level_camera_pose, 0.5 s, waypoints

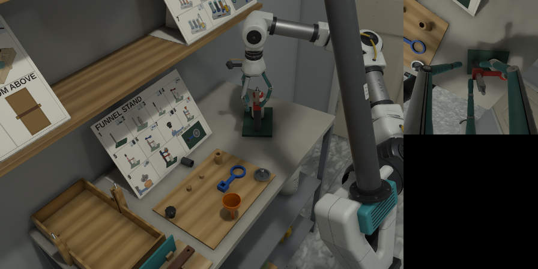R 112 767 1084, -3 100 5, 59 -2 81, 51, tips 0 -32 200, 28 16 200, -28 16 200. Base. Camera 925, -6 64 77, 99 10 0
R528692521497600505559498581051t500500500i500500500m500500500 B500500500

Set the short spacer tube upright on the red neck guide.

R501701501467592523534489593042t500503500i499499500m503499500
